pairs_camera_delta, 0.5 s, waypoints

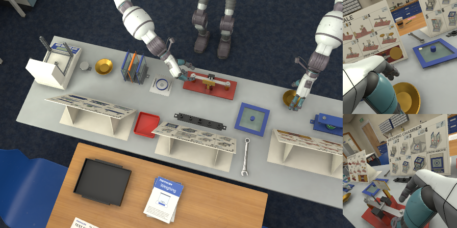R 116 -230 2010, 84 17 52, 0 95 -30, 26, tips 22 26 153, 22 90 155, 8 54 93. L 679 -100 1993, -14 31 94, 18 -92 34, 119, tips 21 14 152, 30 -130 153, 5 -131 155. Base. Camera 1933, -6 -34 -94

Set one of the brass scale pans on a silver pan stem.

R: position x=+0 y=+0 z=+0 grip=+1 thumb thumb_x=+0 thumb_y=+0 thumb_z=+0 index index_x=+0 index_y=+0 index_z=+0 middle middle_x=+0 middle_y=+0 middle_z=+0 | L: position x=+1 y=+12 z=+28 rotation rx=-0.1 ry=+0.0 rz=+0.0 grip=-1 thumb thumb_x=+0 thumb_y=-1 thumb_z=+0 index index_x=-1 index_y=+1 index_z=+0 middle middle_x=+0 middle_y=+0 middle_z=+0 | base forward=+0 left=+0 turn_left=+0.0
